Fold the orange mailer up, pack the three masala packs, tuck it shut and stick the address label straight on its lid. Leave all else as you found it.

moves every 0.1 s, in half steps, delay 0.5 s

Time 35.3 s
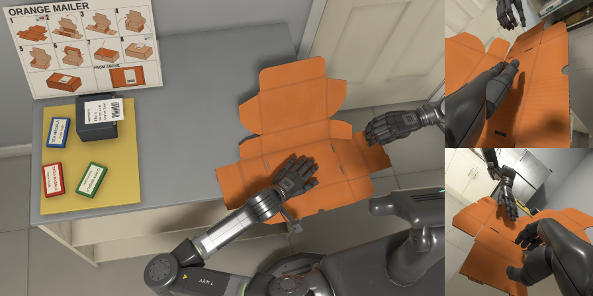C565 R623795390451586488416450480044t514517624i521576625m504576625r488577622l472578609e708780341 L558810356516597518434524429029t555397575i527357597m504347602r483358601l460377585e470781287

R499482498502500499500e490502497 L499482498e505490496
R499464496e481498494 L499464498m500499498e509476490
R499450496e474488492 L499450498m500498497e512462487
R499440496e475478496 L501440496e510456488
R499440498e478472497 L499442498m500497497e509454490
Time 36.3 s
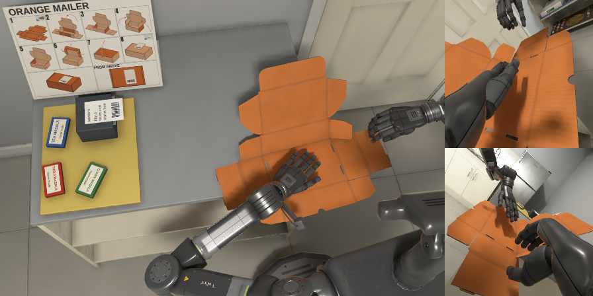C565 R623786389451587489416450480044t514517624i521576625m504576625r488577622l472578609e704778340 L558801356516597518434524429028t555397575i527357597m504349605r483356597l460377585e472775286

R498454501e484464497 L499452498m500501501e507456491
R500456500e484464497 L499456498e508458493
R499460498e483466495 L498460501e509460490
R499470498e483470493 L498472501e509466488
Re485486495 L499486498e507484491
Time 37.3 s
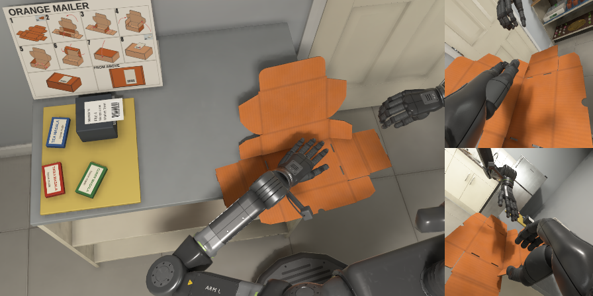C565 R623764389451587489416450480044t514517624i521576625m504576625r488577622l472578609e696761338 L558780356516597518434524429030t555397575i527357597m504347602r483356597l460377585e476754281

Lt504501500
Lt524521509i498503504m500503503r500500501
Lt529553525i496508507m500508504r502504504l502500500
Lt509586538i495510508m500518506r503509506l505499499
Lt466602532i496508505m499518503r504509505l508498498
Lt435590510i498506503m499510500r503509503l507498498
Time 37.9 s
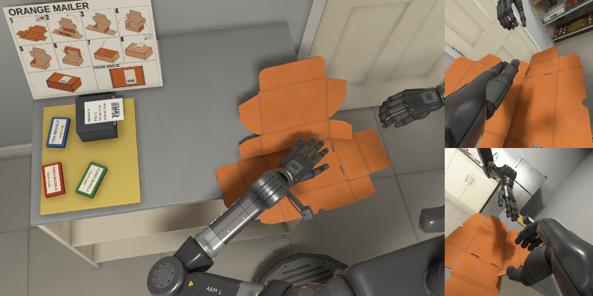C565 R623764389451587489416450480044t514517624i521576625m504576625r488577622l472578609e695761338 L558779356516597518434524429030t555397575i527357597m504347602r483356597l460377585e476753280

Lt446557495m500505500
Lt468528488i500502501m500502500
Lt488510493
Lt496504496m500501500
Lt496501498
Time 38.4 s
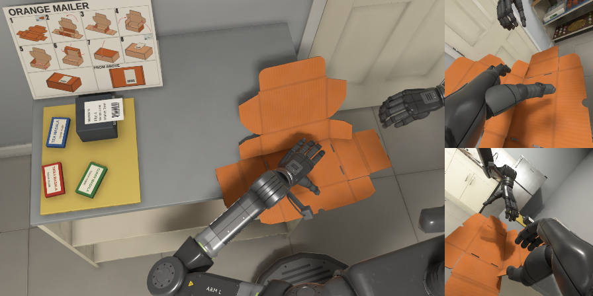C565 R623764389451587489416450480044t514517624i521576625m504576625r488577622l472578609e695761338 L558779356516597518434524429096t573478613i522367605m504364609r486364603l465376584e476753280

R496504484499500503500 L498500501498504501500t499496503i500504504m500505504r500505504l502503504
R491518446497500510500 L494506508497510503500t499490508i500510509m500511509r500510509l503508509
R488534407495500517500 L490512514496516508500t500488509i500511510m500512510r500512510l503509510
R487542388494500519500 L489514517494518508500t500491507i500513509m500512509r500512509l501510510
R486542384495498521500 L491514516494518508500t500493504i500514509m500513508r500513508l500511509
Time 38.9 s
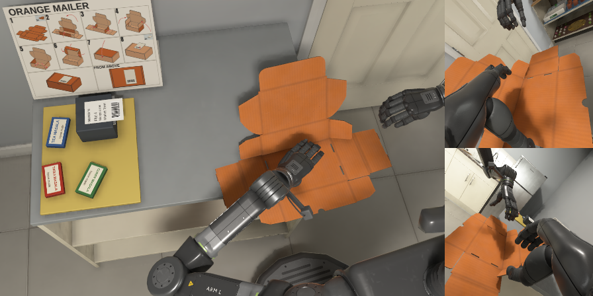C565 R623764389451587489416450480044t514517624i521576625m504576625r488577622l472578609e695761338 L558779356516597518434524429096t516536607i521370607m504369608r487369604l469375583e476753280

R484542385495498521500 L489514517494518508500i500514508m500513507r500513507l500511508
R483544387495498521500 L489514517495520510500t500496502i500513506m500513504r500512505l501510507
R481548392495500521500 L489514517494520508500t500496503i500514503m500512502r500512502l501509506
R474556399495500521500 L490516519494520508500t500494504i500510501m500512500r500511500l500508504
R465568408495500521500 L488516519494518508500t500492504i500510500m500512500r500512500l500506503
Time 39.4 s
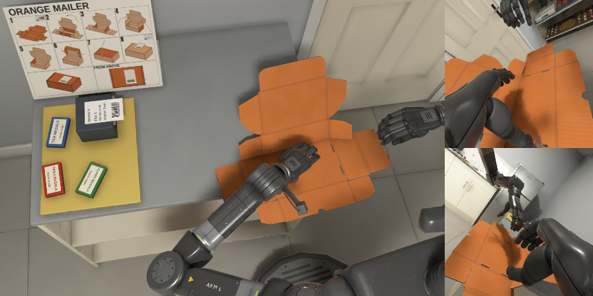C565 R621770375444582487420442482044t514517624i521576625m504576625r488577622l472578609e699767324 L557782358514598514427520434096t515525616i521382617m504382619r487381615l472384594e476751284

R458576417495498521500 L490514519495518510500t500490504i500511500m500512500r500512500
R455582421494498524500 L490514519494518508500t500487503i500512500m500512500r500513500
R455582421494498524500 L490516519494520508500t500489502i500511500m500512500r500512500l500502501
R453582423495500523500 L489518517493520509500t500490500i500510500m500511500r500511500l500506503
R451586435495500521500 L489520517494518508500t500490500i500505500m500505500r500505500l500511503
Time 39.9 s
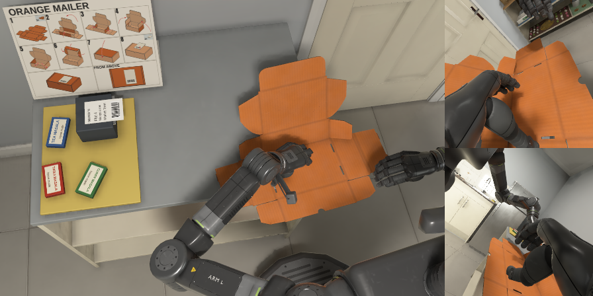C565 R617781348431570483432429484044t514517624i521576625m504576625r488577622l472578609e699775296 L554785362508599507416511447096t515518620i521404626m504402625r487401622l472401605e478750290

R448594455494500524500 L492526518494518508500t500490500i500504500m500503500r500504500l500515502
R443602478494500524500 L493532515496514508500t500489500l500509501
R440606492494500525500e425536546 L495538510498510505500t500490500r500501500l500504500
R443592501495500523500e440530564 L498538505t500495500l500503500
R457558515e463518562 L499532503t501495499i500504499m500502499
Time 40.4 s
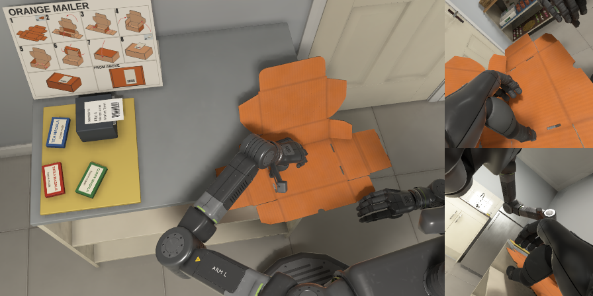C565 R606800329419555480447416487044t514517624i521576625m504576625r488577622l472578609e687781276 L552790366502600502408502460066t515501625i521420626m504421625r487420622l472405607e481749297

R469526526499500504500e483510553 L500524500t500499500i500501500m500501500l501500500
R475508532e493506547 L500520500t500498500l501500500
R477506531498500501500e488506543 L502520499t500498500i500498500
R476506534 L500520500m500499500l500501500
R474506533499500503500 L500520500
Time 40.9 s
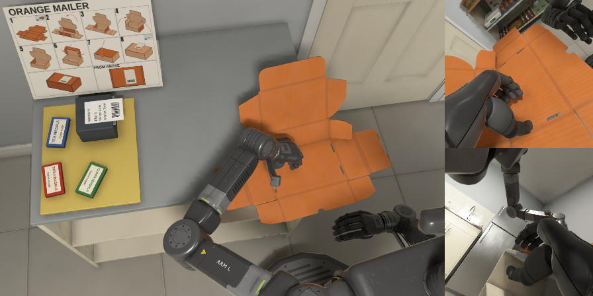C565 R592823322409535478466406492044t514517624i521576625m504576625r488577622l472578609e670788280 L550798369497600499405497470048t515487625i521424626m504423625r487423622l472419609e484750301

R474506533 L500520500
R478504527501500502500 L500520500
R487502517 Li500498501
Lm500498501
hold
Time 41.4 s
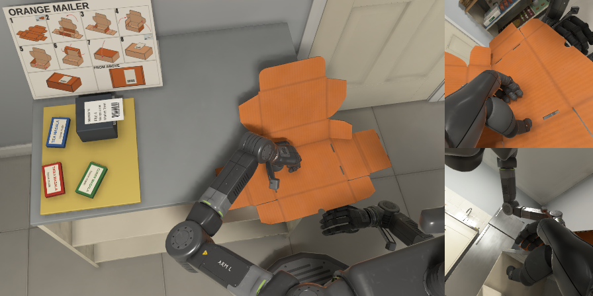C565 R585827329408532477469405493044t514517624i521576625m504576625r488577622l472578609e665790291 L550803369497600499405497470044t515483624i521424625m504424625r487423622l473421609e486752301

Li500496501m500497501
Li500495501
R501500502 Lt499499500i500495502m499497502
Li500494502m499497502
R502502506 Lm499496502
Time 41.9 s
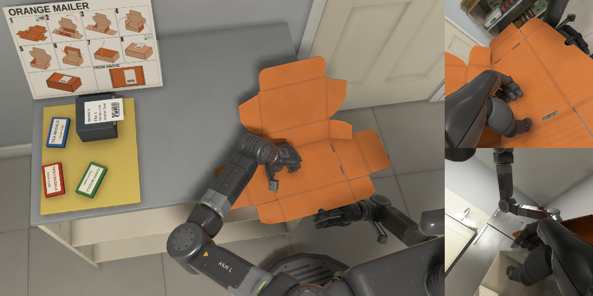C565 R581828334408531477470405493044t514517624i521576625m504576625r488577622l472578609e660791297 L550804369499600500405499470042t515483624i521427625m504425625r487423622l473421609e486753300

Li500493501
L497520499i500493501
Li500492501
Lm500496501
R501496502 Li500491501
R502474499501500496500 Lm500496501
R505446496500500489500 Li500491501
R506424498503500480500 Li500491501m499496501
R505418502507500472500 L499522498i500491501
R504420511509500465500e575480490 Li500490501
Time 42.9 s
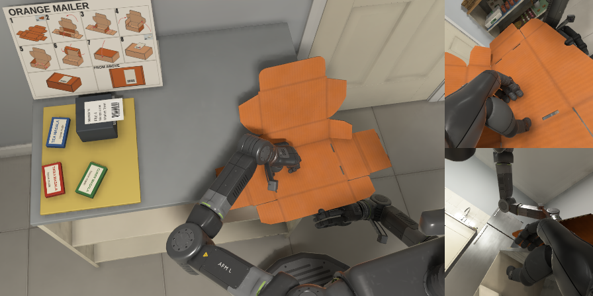C565 R581828334408531478470405493044t514517624i521576625m504576625r488577622l472578609e660791298 L550804369499600500405499470042t515482624i521426625m504425625r487423622l473421609e486753300

R505424520511500460500 Lm500496501
R504430528512500457500
R502438535512500455500
R501446540511500454500
R502452542511500454500 L499524496m500498501
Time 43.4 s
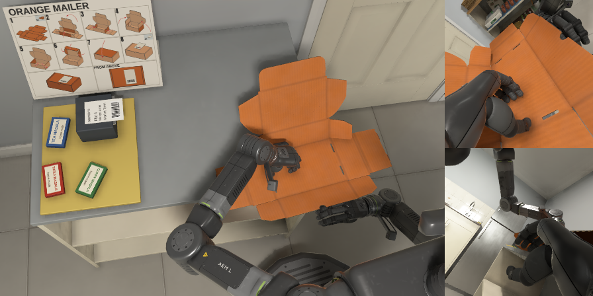C565 R582817333412543478458410491044t514517624i521576625m504576625r488575622l472578609e670789291 L550804369499600500405499470043t515482624i521425625m504424625r487423622l473421609e486753300

R503462544512500455500l498501500
R502472542510500456500l497501500 Li501492500
R500482542509500454500 Lt501500500m501499500
R500486542509500454500
R502492548511502454500l500499500 L499524496
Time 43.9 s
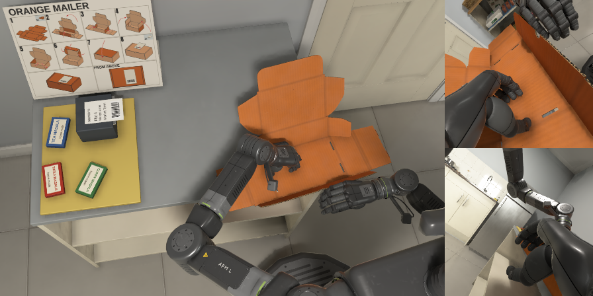C565 R584802339433572483430431483044t514517624i521576625m504576625r488577622l474578609e685784300 L550804369499600500405499470044t515482624i521423626m504422625r487423622l473421609e486753300

R503498550511502454500r498499500l501500500 Lm500498501
R501508555510502452500 Lt500496500i500500501m500501501
R499516558508500452500 Lt501491499i500503500m500502500
R501518544507500466500r498498500
R504516528504502482500l503499500 L498526494t500495499i500503500m500502500
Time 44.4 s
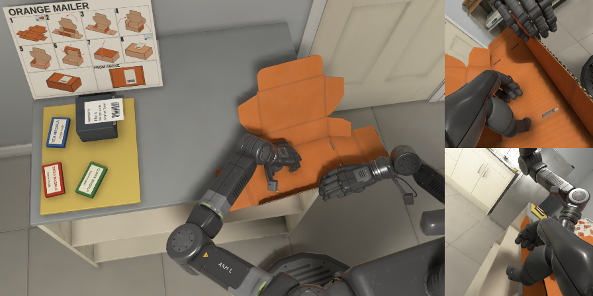C565 R585796348464593491410462477044t514517624i521576625m504576625r489578622l472579609e686778320 L550804369499600501405499470045t515482624i521423625m504422625r487423622l473421609e486753300

Rr495494500l505498500 Lt500499500
R508514512r494493500l507498500 Lt500501500i500501500m500501500
R531502487498504501500r494492500l509498500e529504475 Lt500502501i500501501
R561486457496504508500r494491501e571498449 Li500500501
R588496437496504512500r496489500l510497499e606490422 Lt500503501m500500501
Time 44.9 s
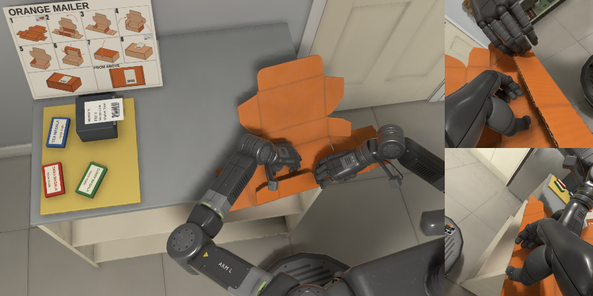C565 R586796358496600499403496475044t514517624i521576625m504576625r491581621l467580609e676773337 L550804370499600501405499470039t515478624i521424625m504423625r487423622l473421609e486753300

R595512432496502512500r498493500l507498499e618476409
R594516449494512508500l507497499e613464411 Lt500503500
R591498474492528501500r498497500l508494500
R575464507489546493500r498499500l508494500
R554432534488554490500r499502500l504498500
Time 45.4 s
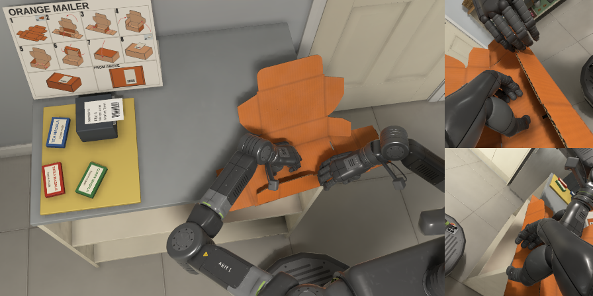C565 R590795354495600498403495476044t514517624i521576625m504576625r487578621l471579609e681773333 L551804370499600500405499470038t515478624i521425625m504424625r487423622l473421609e486753301

R527436535490544491500r501505500l501502500 Li501498501
R509466520r502505500l499503500
Rr501503500
R499500503499500498500r501501500l498501500
hold
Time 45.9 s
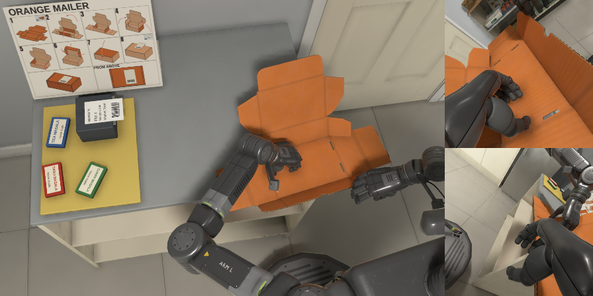C565 R611793345489599496401489492044t514517624i521576625m504576625r485571622l474576609e706764316 L551804370499600500405499470038t515479624i520426625m504426625r487423622l473421609e486753300

hold
hold
hold
R496500501
R494500502
hold
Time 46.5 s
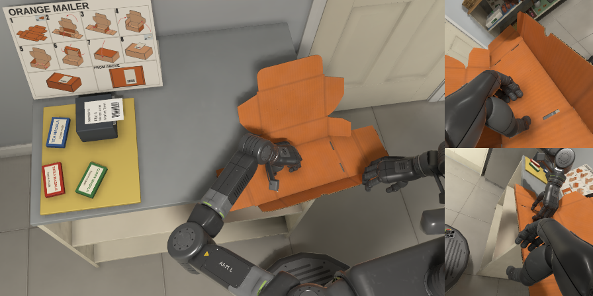C565 R615785349492599494401493512044t515517624i521576625m504576625r487576622l473579609e708761318 L551804370499600500405499470038t515479624i521426625m504426625r487423622l473421609e486753300

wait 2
R504506516497518503500t500496500i500505500m500505500r500505500l500505500
R508512529496538506500t500490500i500510500m500510500r500511500l500510500
R513516536494550506500t501485500i500515500m500515500r500515500l500511499e506512451
R511516536494552508500t501482500i500517500m500517500r500516500l500512497e499520449
R512518538494552508500t501485500i500515500m500518500r500518500l500512496e493524451
R512518538494552508500t500485499i500514499m500515500r500515500l500511495e489526453
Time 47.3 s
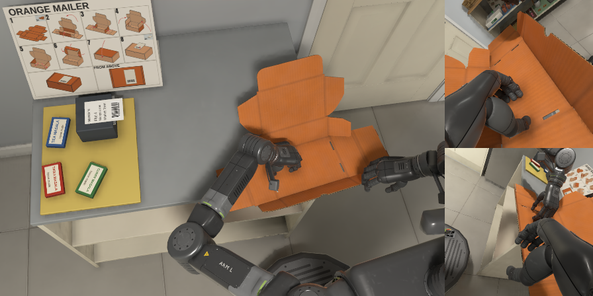C565 R614785349492599494401493512044t515517624i521576625m504576625r487576622l473579609e708761318 L551804370499600500405499470038t515479624i521426625m504426625r487423622l473421609e486753300

R511516536496550506500i500509499l500508496e482530455
R511516536496550506500l500506497e473534454
R511516536494550506500e467538456
R511518536494552508500
R508518533496552506500
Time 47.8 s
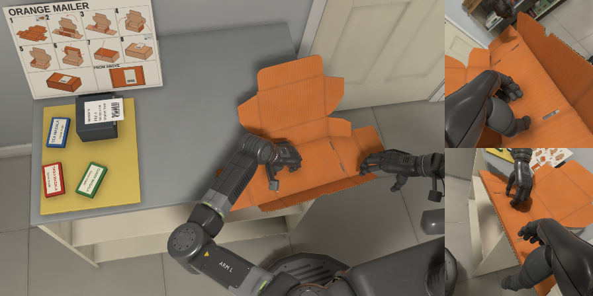C565 R617789357483598494415488551089t515495624i521599625m504600625r487600622l472597606e709764308 L551804370499600500405499470038t515479624i521426625m504426625r487423622l473421609e486753300

R503518531498550505500
R496516529499550503500
R490518527498552501500
R485518524500552500500
R483518525499548498500
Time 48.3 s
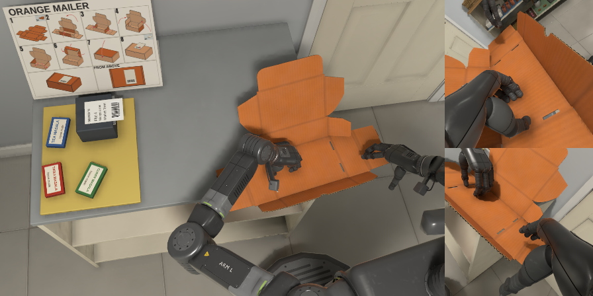C565 R620793366474597498444487582096t515488623i521606624m504606625r487606622l472605602e702772298 L551804370499600500405499470038t515479624i521426625m504426625r487423622l473421609e486753300

R479514537499534498500
R474510552497518497500
R469510562495506498500
R465510561493502498500
R454508550491498499500
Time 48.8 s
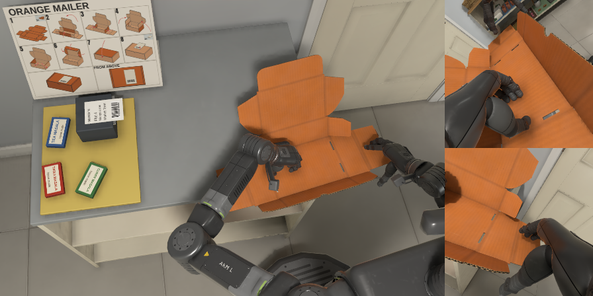C565 R619798372473596508484487598096t515488623i521606624m504606625r487606622l472605602e685784290 L551804370499600500405499470038t515479624i521426625m504426625r487423622l473421609e486753300

R443504535491492499500
R436502517494482496500
R432500501495476493500
R433502490495474493500t501501500
R431502484497478492500e484496540
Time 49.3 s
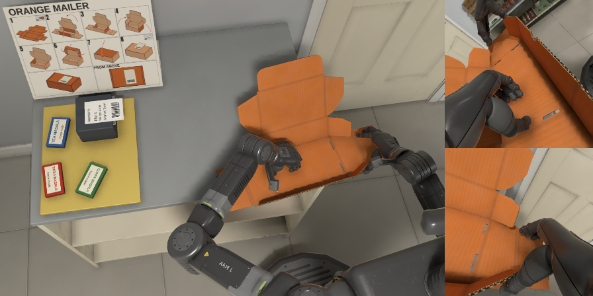C565 R613800384475597508496491600096t515487623i521606624m504606625r487606622l472605602e670789298 L551804370499600500405499470039t515479624i521426625m504425625r487423622l473421609e486753300

R431504480499484492500e491494539
R432504477499488492500t504501501i502500500e484494531
R432504476499490492500e482492532
R436504476499492492500t504499500i503501500e479492531
R459504485t503499499
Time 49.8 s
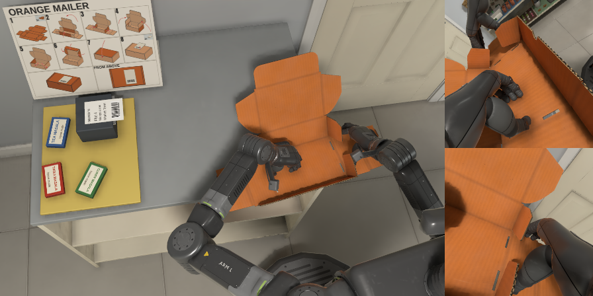C565 R598801386479598499480497598096t513488623i521606624m504606625r487606622l472605602e661789310 L551804370499600500405499470039t515479624i521426625m504425625r487423622l473421609e486753300

R490502497i501503499
R541494515499498503500t501498499i500502499
R587488528497498503500i500502499
R615484535495500504500t500499499i499502499
R614486534495500504500
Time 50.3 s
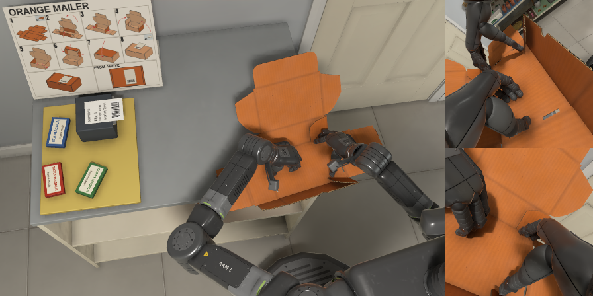C565 R583802380486599497471499596096t516489623i522604625m504606625r487606622l472605602e657787318 L551804370499600500405500470039t515479624i521426625m504425625r487423622l473421609e486753300

R574488522t498500501i499503499
R531494510i500502499
R503498503500500500500t498500501
hold
hold
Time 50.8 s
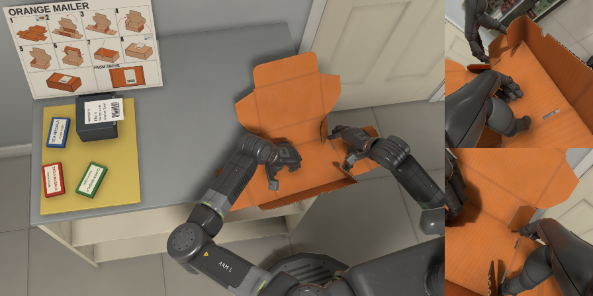C565 R598800384484599495470500595096t518488622i522604625m504606625r487606622l472605602e666785319 L551804370499600500405499470039t515479624i521426625m504425625r487423622l473421609e486753300

hold
hold
R508496497504474499500t500505501i500490501m500495500r500496500l500496502
R517492494508448497500t500510502i500484502m500490500r500490500l500492504
R527490492509434497500t500511501i500484501m500488500r500489500l500492504
